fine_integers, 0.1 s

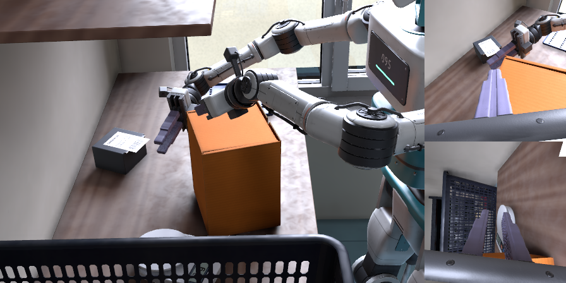R 646 -268 140, 53 82 -22, -14 -17 -97, 24. L 546 -116 318, 39 -73 -56, -87 -49 4, 0. Base. Camera 693 1160 1045, -11 -84 -54, -98 17 -6
64583,-26832,13984,-17330,5328,-3884,2400,54630,-11618,31826,20835,-11934,10824,0,0,0,0

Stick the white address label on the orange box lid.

64948,-30783,10910,-16189,6956,-5145,2400,56900,-11745,31943,20990,-12222,10904,9,0,-6,-1
